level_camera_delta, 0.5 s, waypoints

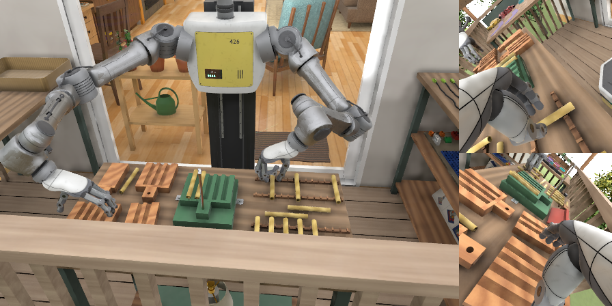R -423 695 728, 4 100 0, 99 -4 -11, 104, tips 7 -26 125, 25 129 124, 7 129 125, -11 130 121. L 120 705 869, 0 100 0, 99 0 -11, 23, tips 15 -31 134, 25 -70 136, 6 -70 136, -11 -43 71. Base. Camera 1574, -1 57 82, 100 3 0

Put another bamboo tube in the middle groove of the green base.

R499500500500500501500t500500500i500500500m500500500r500500500 L500514500500500499497t500498500i500502500m500503500r500500500 B500500500
